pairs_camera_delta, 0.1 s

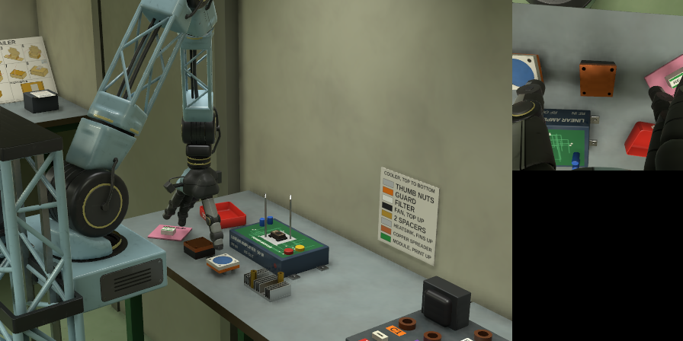R -149 155 2158, -2 95 32, -57 -27 77, 152, tips 0 -92 176, 30 119 162, 0 90 178, -30 125 157. Camera 896, 0 -95 -32

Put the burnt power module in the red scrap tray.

position x=+0 y=-15 z=-5 rotation rx=+0.0 ry=+0.2 rz=-0.5 grip=-7 thumb thumb_x=+0 thumb_y=+7 thumb_z=+0 index index_x=+0 index_y=+5 index_z=-5 middle middle_x=+0 middle_y=-8 middle_z=+0 ring ring_x=+0 ring_y=+0 ring_z=+0
